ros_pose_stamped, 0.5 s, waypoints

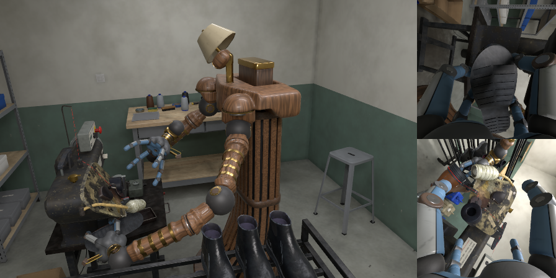R 556 210 1181, 73 57 -38, 49 -5 87, 195, tips 0 -110 179, 110 0 179, 0 110 179, -110 0 179. L 756 356 926, 22 -92 -32, 80 -1 60, 96, tips 0 77 178, 39 -8 178, 2 -38 178, -75 12 178. Base. Camera 634 1615 1823, -26 -90 -36, -96 29 -4
right_pose: {position: {x: 0.5562, y: 0.2098, z: 1.1811}, orientation: {x: 0.488, y: 0.671, z: 0.537, w: 0.154}}
right_gripper: {position: 0.1954}
right_thumb: {thumb_x: 0.0000, thumb_y: -0.1095, thumb_z: 0.1790}
right_index: {index_x: 0.1100, index_y: 0.0002, index_z: 0.1789}
right_middle: {middle_x: 0.0000, middle_y: 0.1099, middle_z: 0.1785}
right_ring: {ring_x: -0.1100, ring_y: 0.0002, ring_z: 0.1788}
left_pose: {position: {x: 0.7556, y: 0.3564, z: 0.9265}, orientation: {x: 0.687, y: 0.434, z: -0.187, w: 0.552}}
left_gripper: {position: 0.0959}
left_thumb: {thumb_x: 0.0000, thumb_y: 0.0773, thumb_z: 0.1779}
left_index: {index_x: 0.0389, index_y: -0.0076, index_z: 0.1779}
left_middle: {middle_x: 0.0021, middle_y: -0.0382, middle_z: 0.1784}
left_ring: {ring_x: -0.0748, ring_y: 0.0116, ring_z: 0.1784}
base: {forward: 0.0000, left: 0.0000, turn_left: 0.000}

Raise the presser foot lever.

right_pose: {position: {x: 0.5652, y: 0.2722, z: 1.1817}, orientation: {x: 0.636, y: 0.600, z: 0.463, w: 0.145}}
right_thumb: {thumb_x: 0.0000, thumb_y: -0.1089, thumb_z: 0.1790}
left_pose: {position: {x: 0.7552, y: 0.3560, z: 0.9270}, orientation: {x: 0.691, y: 0.432, z: -0.184, w: 0.549}}
left_gripper: {position: 0.0809}
left_thumb: {thumb_x: 0.0020, thumb_y: 0.0426, thumb_z: 0.1719}
left_index: {index_x: 0.0008, index_y: 0.0202, index_z: 0.1543}
left_middle: {middle_x: -0.0198, middle_y: 0.0038, middle_z: 0.1515}
left_ring: {ring_x: -0.0355, ring_y: -0.0235, ring_z: 0.1693}
base: {forward: -0.0002, left: 0.0000, turn_left: 0.000}
